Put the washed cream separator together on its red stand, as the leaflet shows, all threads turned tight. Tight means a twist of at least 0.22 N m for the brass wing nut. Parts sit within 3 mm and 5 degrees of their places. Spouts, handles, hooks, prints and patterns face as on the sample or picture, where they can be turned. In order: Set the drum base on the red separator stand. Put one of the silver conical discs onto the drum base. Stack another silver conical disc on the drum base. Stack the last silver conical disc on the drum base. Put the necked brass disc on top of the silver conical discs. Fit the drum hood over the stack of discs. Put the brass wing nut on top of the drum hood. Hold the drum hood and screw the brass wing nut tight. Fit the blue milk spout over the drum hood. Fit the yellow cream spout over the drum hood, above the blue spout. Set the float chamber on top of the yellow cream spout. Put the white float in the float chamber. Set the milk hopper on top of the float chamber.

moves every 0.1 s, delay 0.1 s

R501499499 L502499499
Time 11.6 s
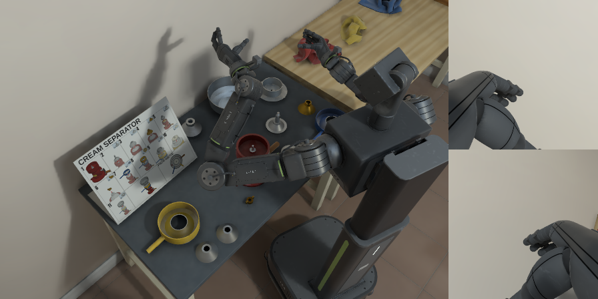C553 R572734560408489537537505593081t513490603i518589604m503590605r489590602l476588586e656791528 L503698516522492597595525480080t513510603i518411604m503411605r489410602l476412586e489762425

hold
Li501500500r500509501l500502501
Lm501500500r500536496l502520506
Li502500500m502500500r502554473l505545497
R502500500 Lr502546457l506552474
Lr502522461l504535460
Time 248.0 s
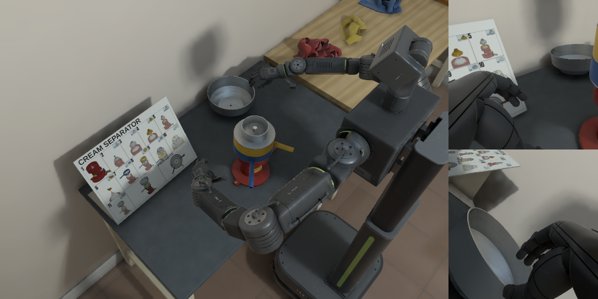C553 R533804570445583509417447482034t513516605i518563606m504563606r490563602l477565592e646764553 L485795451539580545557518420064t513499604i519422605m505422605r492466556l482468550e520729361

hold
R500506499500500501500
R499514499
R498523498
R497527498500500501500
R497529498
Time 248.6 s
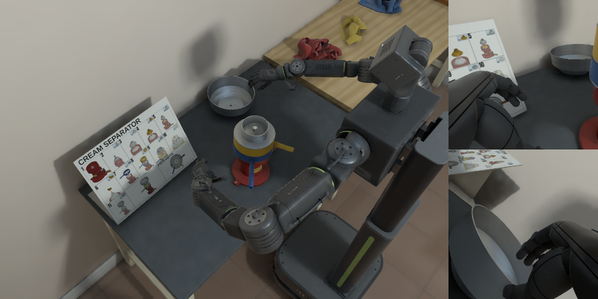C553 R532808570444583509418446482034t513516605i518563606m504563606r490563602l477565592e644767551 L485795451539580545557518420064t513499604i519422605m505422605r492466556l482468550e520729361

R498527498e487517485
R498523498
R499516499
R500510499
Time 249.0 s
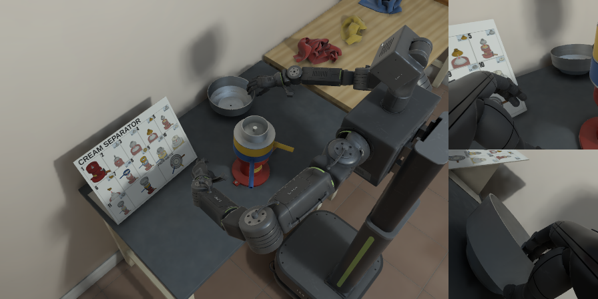C553 R531817569444582508418446482034t513516605i518563606m504563606r490563602l477565592e641774546 L485795451539580545557518420064t513499604i519422605m505422605r492466556l482468550e520729361

hold
hold
hold
hold
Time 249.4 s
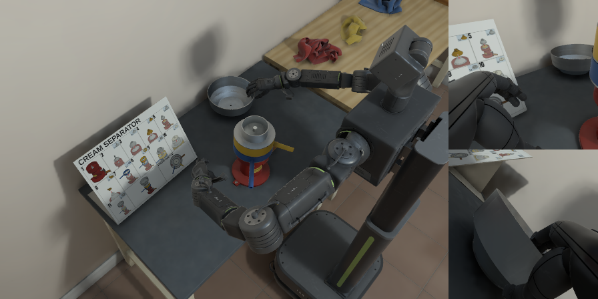C553 R530819569444582509418446482034t513516605i518563606m504563606r490563602l477565592e639775544 L485795451539580545557518420064t513499604i519422605m505422605r492466556l482468550e520729361

Rt500506500i500494500m500494500r500494500l500496500
hold
Ri500494500m500494500r500494500
Rt500505500i500493500m500494500r500494500l500496500
Rt500505500i500493500m500494500r500494500l500496500
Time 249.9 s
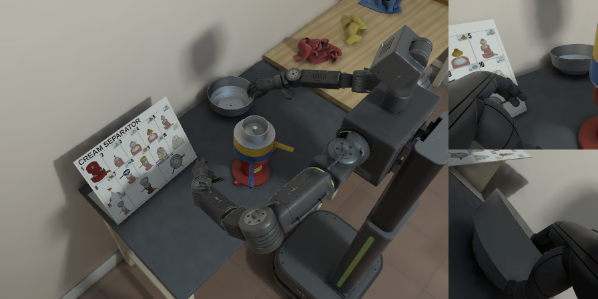C553 R530819569444582509418446482022t513522605i518556606m504557606r490557602l477561592e639775544 L485795451539580545557518420064t513499604i519422605m505422605r492466556l482468550e520729361

Ri500493500m500494500r500494500l500495500
Rt500505500i500493500m500494500r500494500l500495500
Rt500505500i500499500m500494500r500494500l500495500
Rt500505500i500500499m500494500r500494500l500494500
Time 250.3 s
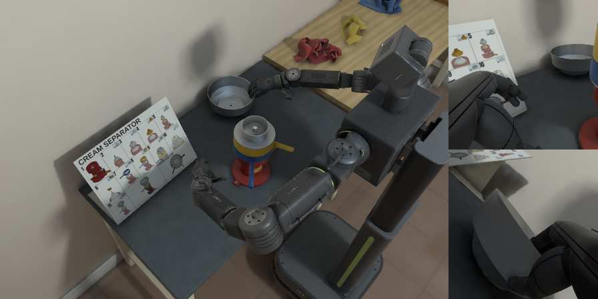C553 R530819569444582509418446482010t513527605i518549606m504549606r490550603l477555592e639775544 L485795451539580545557518420064t513499604i519422605m505422605r492466556l482468550e520729361

Rt500505500m500494500r500494499l500494500
Rt500502499i500496499m500499499r500498499l500499500
Rt501516494i499489497m500497498r500496498l500497499
Rt503529485i499483493m500494495r501495498l500497499
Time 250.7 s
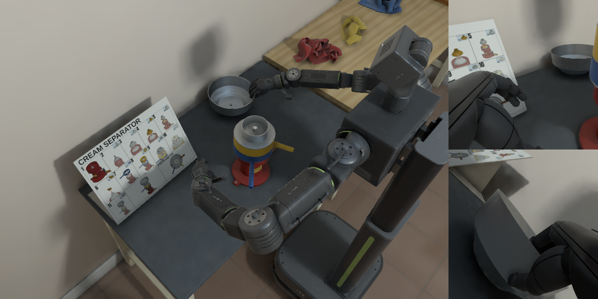C553 R530819569444582509418446482004t513530605i518548605m504544605r489546603l477552592e639775544 L485795451539580545557518420064t513499604i519422605m505422605r492466556l482468550e520729361

Rt505536478i498481491m500491495r501494497
R501494500i498485492r501494497
R501486500i497485493r501494497l500497499
R501474499i497484492
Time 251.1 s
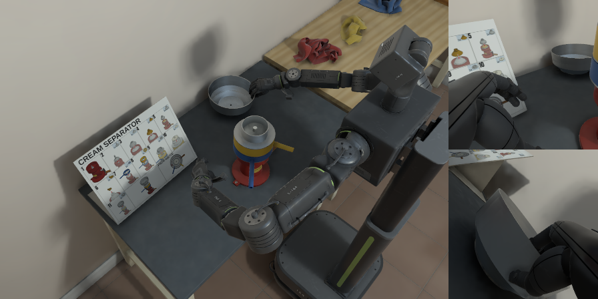C553 R530819569445583509417447482000t514532604i519544604m502543604r489545602l477551592e639775544 L485795451539580545557517420064t513499604i519422605m505422605r492466556l482468550e520729361

R502462498500498501500
R502452492500496502500t504534479
R503447486500493502500
R503445479500491502500e511470520
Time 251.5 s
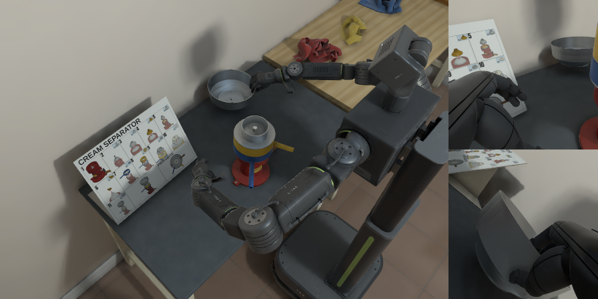C553 R530806567445583507418447479000t514532604i518544604m502542604r490544602l477550591e643766551 L485795451539580545557518420064t513499604i519422605m505422605r492466556l482468550e520729361

R503445474500490502500e509469519
R503446470500490501500
R503447469499490501500
R503447468499489502500
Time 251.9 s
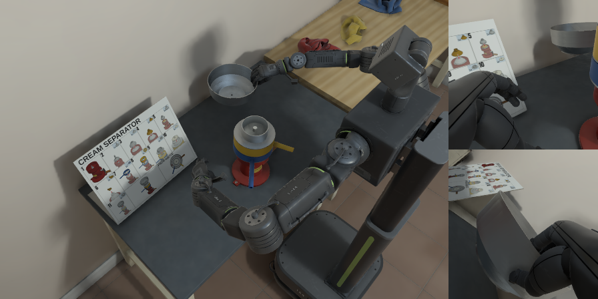C553 R531792560444583502420447471000t514532604i518544604m502542604r490544602l477550591e646758556 L485795451539580545557517420064t513499604i519422605m505422605r492466556l482468550e520729361

R503447469499489502500
R503447468500489502500t503534479m502492495e499479507
R503447467500489502500e498477507
R504448466499489502500
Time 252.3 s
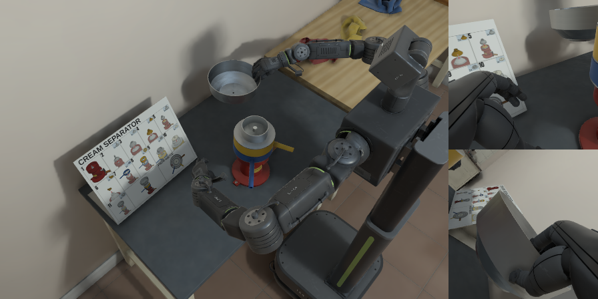C553 R531775550445583496424447463000t514532604i518544604m502542604r490544602l477550591e647749560 L485795451539580545557518420064t513499604i519422605m505422605r492466556l482468550e520729361

R504450465499489502500
R505451464499489502500
R506453462499489502500
R507455460499489502500
